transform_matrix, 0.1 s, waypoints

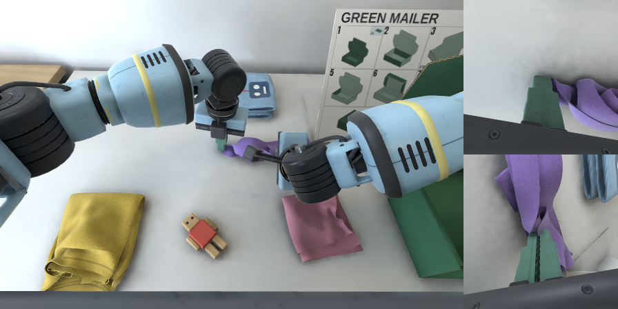R 524 -117 812, 70 1 -72, 72 0 70, 2. L 562 27 794, 0 5 -100, -18 -98 -4, 0. Base. Head 0 54. Camera 201 0 1257, 58 0 -81, 0 -100 0
right matrix: -0.009 0.716 0.698 0.524 1.000 0.001 0.012 -0.117 0.008 0.698 -0.716 0.812; gripper: 0.002
left matrix: 0.984 -0.178 0.000 0.562 -0.178 -0.983 0.045 0.027 -0.008 -0.044 -0.999 0.794; gripper: 0.000
base: 0.000 0.000 0.000
head: 0.001 0.950

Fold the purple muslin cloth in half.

right matrix: -0.009 0.716 0.698 0.524 1.000 0.000 0.012 -0.117 0.008 0.698 -0.716 0.812; gripper: 0.005
left matrix: 0.984 -0.177 -0.001 0.562 -0.177 -0.983 0.043 0.037 -0.009 -0.042 -0.999 0.792
